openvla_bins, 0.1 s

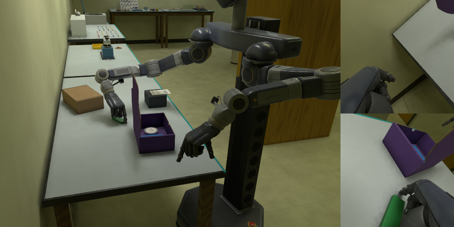R -271 25 1530, -2 91 41, 70 31 -64, 71, tips 15 -12 123, 16 106 124, 7 43 74, -10 40 66, -21 39 59. L 86 149 985, -2 91 41, 98 -7 20, 71, tips 15 12 123, 15 -105 124, 7 -43 74, -10 -41 66, -21 -40 59. Base. Camera 677, 2 -91 -41

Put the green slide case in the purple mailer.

128 128 128 128 128 128 189 128 128 128 128 128 128 128 128 128 128 128 128 128 128 128 128 128 128 128 128 128 189 128 128 128 128 128 128 128 128 128 128 128 128 128 128 128 128 128 128
